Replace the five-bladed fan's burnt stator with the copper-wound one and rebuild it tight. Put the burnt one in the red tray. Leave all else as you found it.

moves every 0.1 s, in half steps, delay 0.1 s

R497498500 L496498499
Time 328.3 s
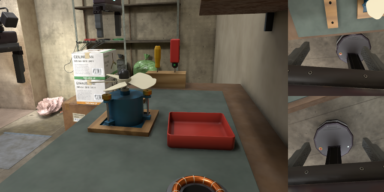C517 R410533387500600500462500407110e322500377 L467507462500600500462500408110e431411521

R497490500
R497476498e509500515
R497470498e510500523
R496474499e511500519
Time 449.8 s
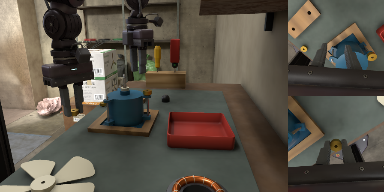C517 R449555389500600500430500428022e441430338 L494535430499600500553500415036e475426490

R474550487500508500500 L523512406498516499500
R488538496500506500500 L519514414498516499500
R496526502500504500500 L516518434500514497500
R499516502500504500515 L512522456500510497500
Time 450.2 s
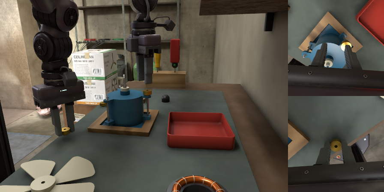C517 R446565387500600500427500432022e441437339 L499538411500600500542500409036e473430470

R498508503 L503528480500508500500
L500528497500506500500
R500500503 L499518504
hold
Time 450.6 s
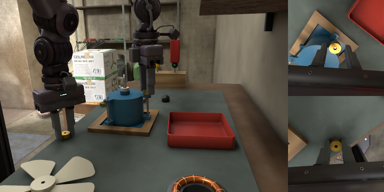C517 R446566387500600500426500433031e441439339 L500544408500600501538501408036e471434464

hold
L496498502
hold
hold
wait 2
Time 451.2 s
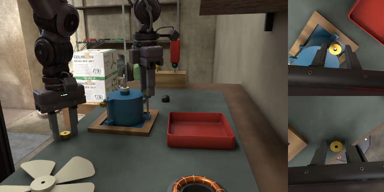C517 R446566387500600500426500433037e441439339 L499544408500600500538500408036e471434464

hold
R499498504 L498498506
hold
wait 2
R498486503500508500500 L498498503498500499464
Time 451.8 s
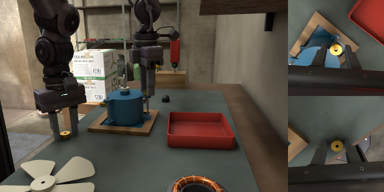C517 R446566387500600500426500433037e441439339 L500544408500600500538500408036e471434465

R499472502500518500505e489496481 L496498502498498499500
R502462494498526499500e483490469 L496498502500494500500
R503456487500530500500e477490461 L496500502500488500500
R508456481500534500500e470492454 L498500503500470500500
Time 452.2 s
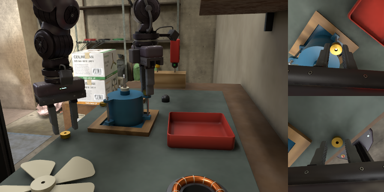C517 R447560386500600500417500445042e437436333 L499544408500600500541500409023e471434465

R508458473500534500500e470494461 L498500503500450500500
R509460472500534500500 L498500503499424502500
R509460472500534500500 L498498503499404502500
R512460471499534502500 L498498503500396500500
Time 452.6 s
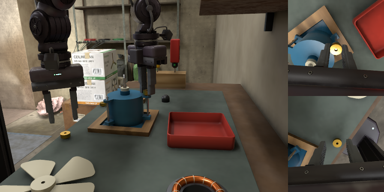C517 R449550380500600501405500469042e430433324 L499544408500600500578500437023e471439468

R512462471499534502500 L498498503500394500500
R512462469498534499500 L498498503500392500500
R510462467498534499500 L498498503500394500500
R512462469500534500500 L498498503499394502500
